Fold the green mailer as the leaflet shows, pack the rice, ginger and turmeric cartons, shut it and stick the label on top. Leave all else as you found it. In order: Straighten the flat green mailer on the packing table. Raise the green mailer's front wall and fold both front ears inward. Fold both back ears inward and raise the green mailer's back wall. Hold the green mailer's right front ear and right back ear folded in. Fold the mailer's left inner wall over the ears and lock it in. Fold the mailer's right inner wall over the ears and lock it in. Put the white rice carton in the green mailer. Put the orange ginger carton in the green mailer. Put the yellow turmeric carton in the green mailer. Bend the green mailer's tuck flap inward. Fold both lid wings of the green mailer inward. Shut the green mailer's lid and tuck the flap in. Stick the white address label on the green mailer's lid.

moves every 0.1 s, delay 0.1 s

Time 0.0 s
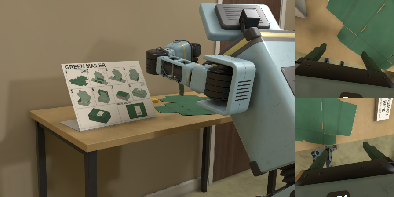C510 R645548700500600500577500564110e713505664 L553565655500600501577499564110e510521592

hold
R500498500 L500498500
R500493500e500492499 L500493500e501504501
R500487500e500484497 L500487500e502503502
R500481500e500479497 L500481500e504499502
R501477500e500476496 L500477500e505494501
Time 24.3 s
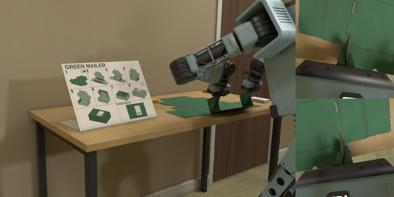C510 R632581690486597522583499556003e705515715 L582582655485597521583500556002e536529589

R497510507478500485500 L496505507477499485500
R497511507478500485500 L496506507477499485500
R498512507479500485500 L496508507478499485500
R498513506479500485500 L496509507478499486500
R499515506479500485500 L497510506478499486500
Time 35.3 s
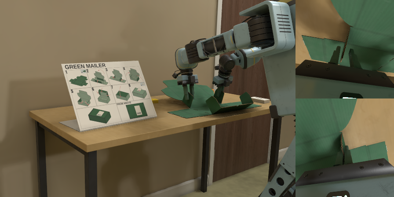C510 R604579728492591541586485549002e681505713 L558578691514597479583500556028e555512627

R505500489525503512500e497509497 L511507484491500494500
R505501489525501514500e498514496 L511509484491500494500
R505501490521500514500e498517496 L508510486492500495472
R503501494512500509500e499511497 L505505493495500497500
hold
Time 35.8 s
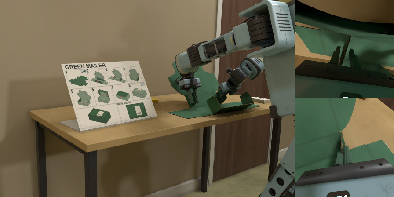C510 R607579722477561576591486538002e680510711 L563582683525590464583500556021e558516628

hold
hold
hold
R498500500501499500524 L501501500
hold
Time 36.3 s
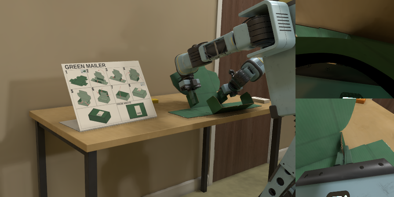C510 R607579722476558578592487537002e680511711 L563582682527589463582499557002e558516628

hold
R500501500500500500500
R502498497499500499507 L499502500502500502500
R508489490496498498500 L500505499507501506500e479499484
R513480483493497496500 L500507497512501509500
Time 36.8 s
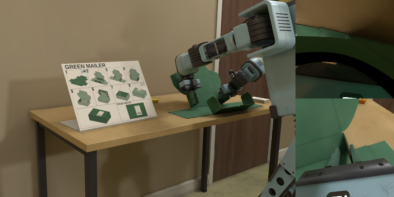C510 R607579721476558578592487538033e680511711 L564583682526589463582499557002e558517628

R518478477491496497509 L501509495514500510500
R525482471490493500500e527485510 L501511495516500512500
R530491467491491503500e534491509 L501513496518500513500
R530506466494490507500e534505505 L501514496518500513500
R524521471499491510500e525520499 L501515497515500511500
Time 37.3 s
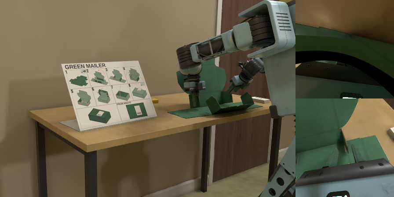C510 R618569708469569566586492550042e693504716 L565586681508599490583499556002e543517613

R515534481505495509500e509531494 L500515497510500507500
R505536493504499504500e498527493 L500514498504500504500
R496527506494500495500e498505498 L500512498
R490516515485500489494e500486504
R488513521483501488500e500482505
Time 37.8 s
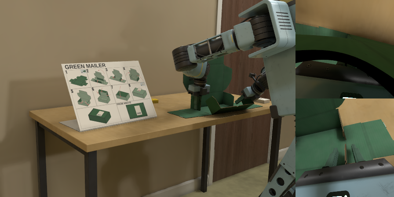C510 R625583700458567561582500557042e698513715 L565589680494599510582499557002e539518606

R487513523487501491500e497487504
R483511528494501496500
R484511525499500499482
R490509514
R496507505501500501478
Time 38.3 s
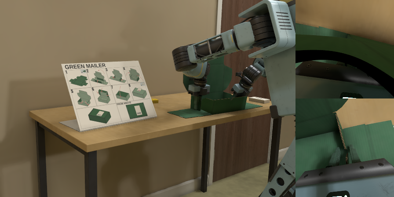C510 R618586710468583547583500556022e697506716 L565589680494599510582499557002e539519606

R498506501
R500507501
hold
hold
hold
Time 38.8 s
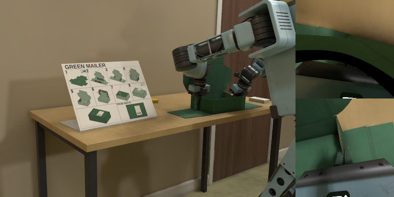C510 R617587711469583547583500555003e696507716 L565589680494599510582499557002e539519606

L500505498496501499525
L500498497497501499500
L502480494502500502500
L504461489508500504500
L504456484513501503500
L500460483516502499484
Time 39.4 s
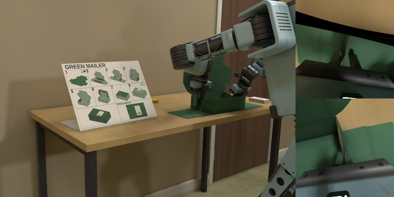C510 R617587711468583547583501556003e696507716 L567581677491599515583499556027e535516602

L485475480509503491500e478487455
L471491477499503483481e482488454
L463500475496502480500e486492453
L464504474498502480495
R500507501501500501500 L465505472499502481500
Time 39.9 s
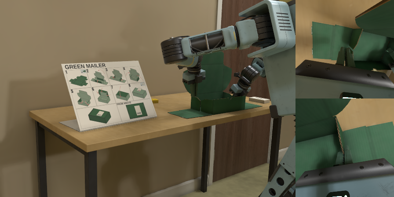C510 R617587711468583546583501556003e696507716 L557569665510596526582477552005e525509578

R500507501500500503500 L465505472500501482500
R500507501499500504500 L467510474502501483500
R501507501499500504500 L470517477504501484500
R500507501499500504500 L471524478507501485500
R500507500499500504500 L475528481508500487500
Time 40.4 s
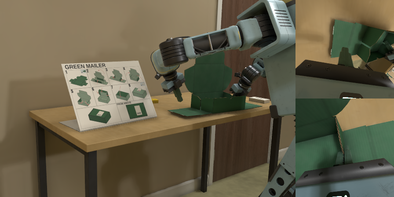C510 R617587711465582545583504556003e698507716 L539574650541587528572450549000e524511560

R500507500499500503500 L488532491505500493500
L503533502e503513508
R500507500501500500500 L512521509
R500507500503500498500 L514506510
R499507500504499497500e489501498 L513493509
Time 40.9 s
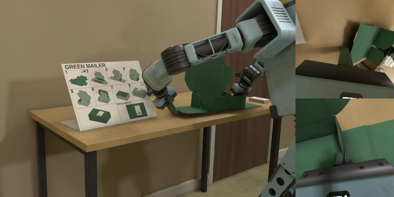C510 R617586712464582544583506556003e699507717 L535589647551579535565438544000e526518558

R499507500504499497500 L514485510500500500510
R499507500 L516481514
L515482515499501501530
L511487514498501502500
R500507501501500500500 L509493514497500503534
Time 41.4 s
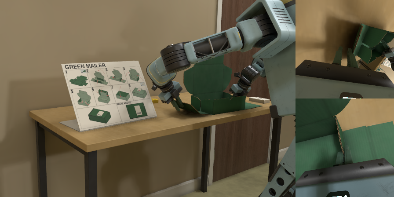C510 R617587711468582547583501556003e696506716 L541581652550580534566440545024e526515560

L510494515497500505500
L515492518496500506536
L517486518495500508500
L521482518495500510500
L525482521498499512500e499488525
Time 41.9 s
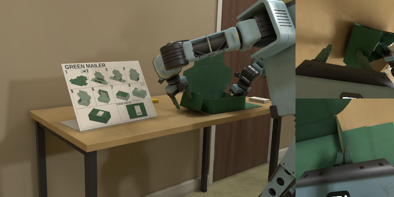C510 R617586712468582547583501555003e696507716 L548576660542586528571449548079e525514568

L527486523501499514500
L529493525506500512500
L528500525509500509500
L525507522509499509500
L522509519508499509479
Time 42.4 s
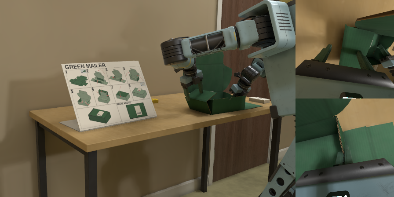C510 R617586712468582548583500555003e696507716 L562570671522592533580463547080e526511580

L517509515508499509500
L511507510507499510479
L505508506503497515500
L503512503498494518500
L503519502493492519500e516506533
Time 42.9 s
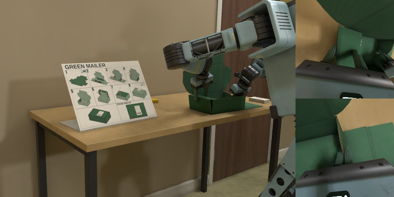C510 R617586712468582548583500555003e696507716 L570573678502589545585475546052e529515588

L501524500491492518500e518507534
L498525499493494513500e516509524
L496524498495496507500e510509512
L495516498497498504500
L495509497498499502483
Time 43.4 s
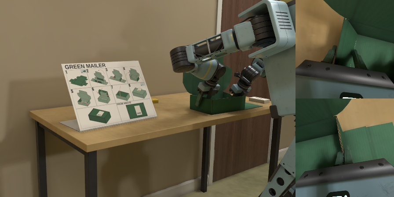C510 R617586712468582548583500555003e696507716 L571584678474590534582502557051e536519601

L494503497
L494501497500500500460
L494499498501501498500
L494500498501502497500
L498502500
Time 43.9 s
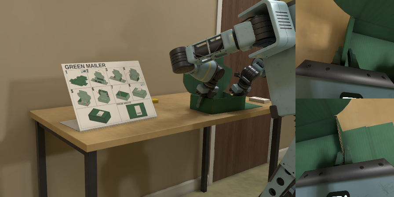C510 R617586712468582547583501556003e696507716 L568585676475590535582500557011e535520598

hold
hold
L499505501
L499511501
L499514500
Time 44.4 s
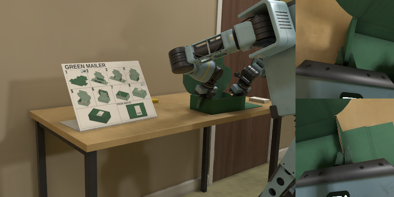C510 R617586712468582547583500556003e696507716 L568586676476590535583500556009e535520597

L499516500
L499517500
L499517500499500500510
L498518500498499502500
L497519499498498503500
L496513501499498504500
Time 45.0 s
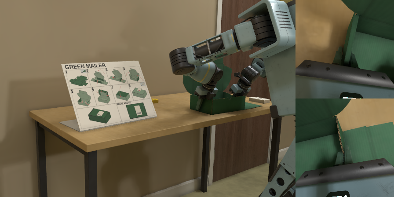C510 R617586712468582547583500556003e696507716 L568588675476591534583501556019e535521598

L496516501498498504500
L497517501499498504500
R500507499500499500526 L498515502500498502500
R501503499 L499510503502500499500
R502496499 L500504505504501498481
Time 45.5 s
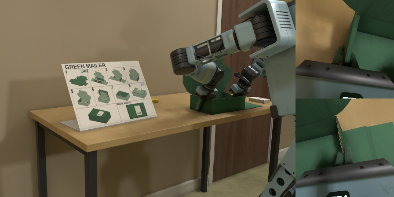C510 R617586712468582547583500556003e696507716 L567589675473591531582505557019e536521599

R504477499500499500500 L499503504504501499500
R505460498498499499500e510473505
R506465497490499496500e512469505
R508481497481498493490
R515489504476497494500
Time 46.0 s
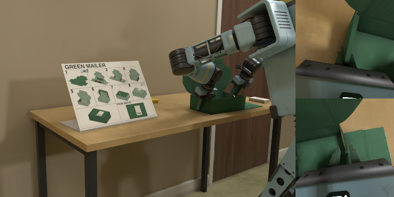C510 R619574710470586541582502557029e700498718 L568588676478592534583499556009e535521597

R523491511475496497490
R531495518476497501500
R537499524477497504492
R541504527479498506500 L498504501503500501500
R540506528481498507500 L498504501503500499500
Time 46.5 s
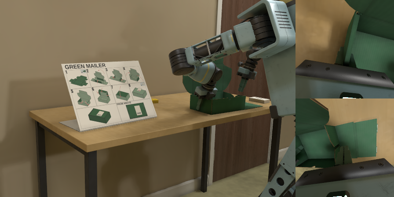C510 R633570717471596498578525557000e722493718 L568588676478592534583499556009e535521597

R538511527483498508500 L498504501504499499500e498500494
R536517525485499510500 L498504501504499498500
R534525523487499512500 L498504501505500498500
R530531519490499513500 L499504501504500498500
R514534508494499509500 L499504501
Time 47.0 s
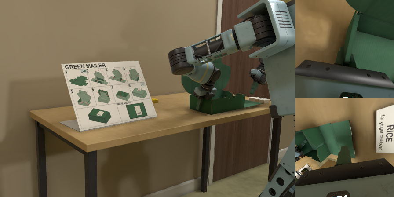C510 R653576732455584470570554547000e739502712 L568588676482591536582494556009e534521595

R498534498e490516501
R487522492 L499504501502500502500
R485506491 L499504501501500504500
R487493491 L499504501500500506500
R487485491500500500510 L500504501499500506500
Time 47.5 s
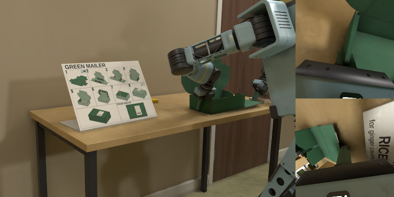C510 R653589732449579465565562544000e736509712 L568588676481591536582495556009e534521595

R484481489501500499500
R483482488501500498525
R486486490501500497500
R487493491502499497534
R486495491503499496500
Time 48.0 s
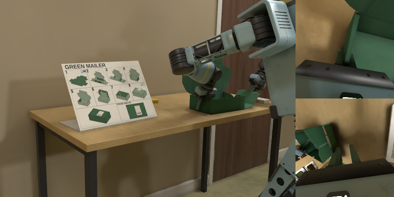C510 R647580728451581467567559545030e736504713 L568588676478592533583500556009e535521597

R481492487503499495536e485488507
R480486487505500492500e482483508
R477482486507500491500e478481508
R472483484510500493500
R468486482514500496500
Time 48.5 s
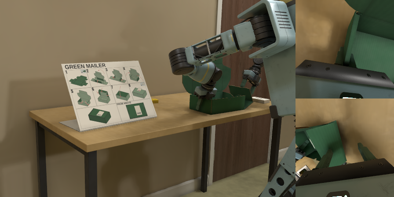C510 R638574721461588474573547550080e728498716 L568588676478592533583500556009e535521597

R467494483514500501500
R468500483512500505500
R470506484511500505500e476499503
R473508486511500504479e475501503
R480507490511501503500e480504501
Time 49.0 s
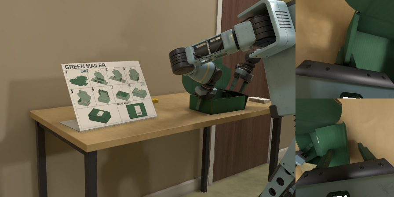C510 R621571712459591496573536559080e715493719 L568588676478592533583500556009e535521597

R487507493512502502480e485506500
R493508497515504497500e479505500
R498513499516506491500e470506499
R500517500515508487500e462506497
R501522501513508485500e458508495
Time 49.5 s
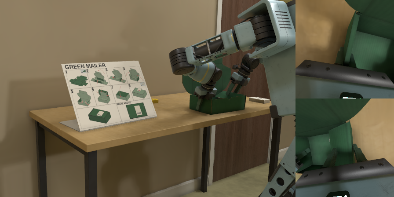C510 R615575708461590521577519561050e703496719 L568588676478592533583500556009e535521597

R502525502509506488500e467511494
R503523502505504493500e481512495
R504516503503502496500e491508497
R506510504502501497484
R505504504
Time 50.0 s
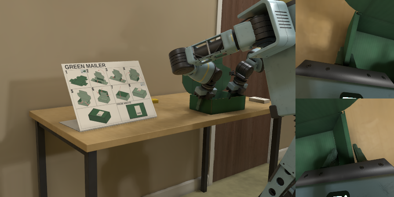C510 R615586708479591537584497555051e689500716 L568588676478592533583500556009e535521597

R505500504500500500460
R505498504498499502465
R505499504498498502500
R501501500499498501500
R500499499500499500500
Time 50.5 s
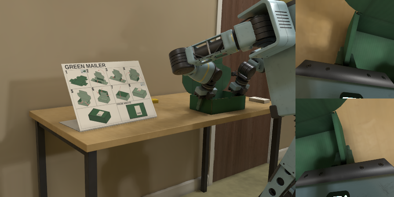C510 R618586710476591535583500556009e694501717 L568588676478592533583499556009e535521597

hold
hold
hold
R499505500 L498507500
R499510499 L498509500
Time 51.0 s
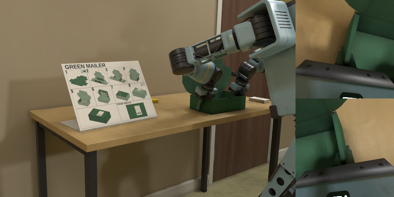C510 R618586710476591535583500556009e694501717 L568588676478592534583499556009e535521597

R500512499 L498510500
R500514499
R500515499 L498511500
R500515499500499500510 L498511500502500502510
R501516500501500499500 L497510500501500503509
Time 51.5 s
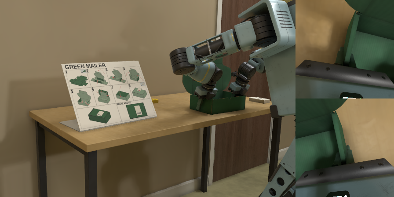C510 R618587710477591535583500555009e694501717 L568588676478592533583500556010e535521597

R501515503503501498500 L496510499500499505500
R502514504504502497500 L496512499500498506500
R501517504504502497500e488507497 L497515499500498505500
R500517503503502498500 L498516499500498504500
R499515503502501500507 L498514500501499503507
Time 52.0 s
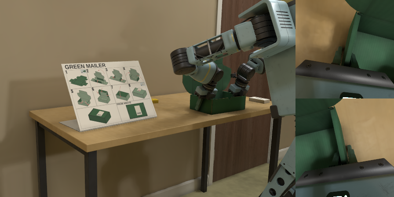C510 R619589710481591536583495555019e691502716 L567588676474591531582504557019e536521599

R497506502501500503500 L500505501502500500500
R497493502501499505500 L501493502504501498500e495495494
R497474503502499504500 L500473502e492485495
R498455503 L500454502e492477499
R500449500 L501449500e492475500
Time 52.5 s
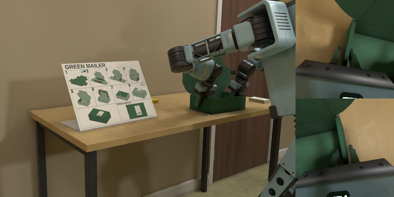C510 R617581710476591534582500557026e694499717 L567581676477591534582500557026e534519597

R501454500 L500454500501500500500e493477501
R500473501500501500500 L500472500e496486500
R500492501 L500491500
hold
hold
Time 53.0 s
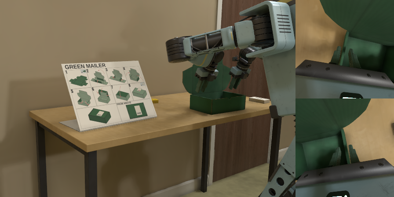C510 R618565710476591535583500556026e697487718 L568564676476590535583500556026e531509598

hold
hold
L500502500
R500502500 L499503500
hold
R500502500
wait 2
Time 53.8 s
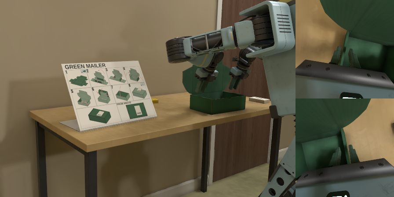C510 R618565710476591535583500556026e697488718 L567565676476590535583500556026e531510598

R517501512497499498510 L489494485493506496506
R534502525493499496520 L478486471486513492512
R541501531492499495500 L474481465483515491500
R541501531492499494515e539493498 L473482464482515491506
R540501531492499494500e534493497 L472483464481515492500
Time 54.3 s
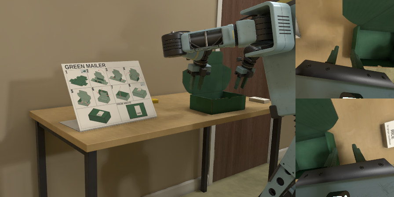C510 R631566721481595526582500558053e710487719 L559559664491598520591500541043e526504588

R540501531492499494510e531497496 L473483465481515493500
R541502530492499494500e529500495 L484490478488510496500
R540500531492498494510e525499494 L495495493
R541502531492498494500e520501495
R540502531492499494510e515502496
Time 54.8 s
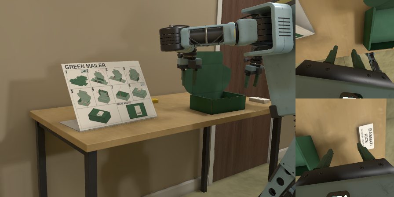C510 R653566738491599511580500560076e727485717 L550554653500600501597500525044e523498580

R540502531492499493500e511503497 L499501500499500500500
R536500529493499494500e507502498
R524501517496499496500
R508500506
hold
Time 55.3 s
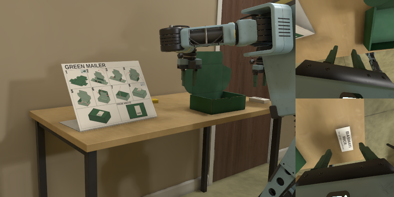C510 R670567751500600500579501561086e733486715 L550554653500600500597500525044e523498580

hold
hold
hold
R500500500 L500500500
L500499500
hold
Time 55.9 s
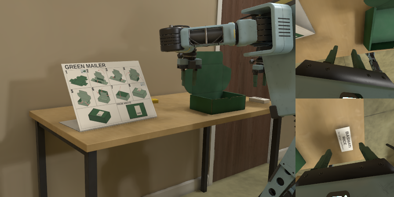C510 R669566751500600500579500561086e733486715 L550554653500600500597500525044e523498580

hold
hold
R500519500500501500500
R500537500
R501543499
R500536500e490513502
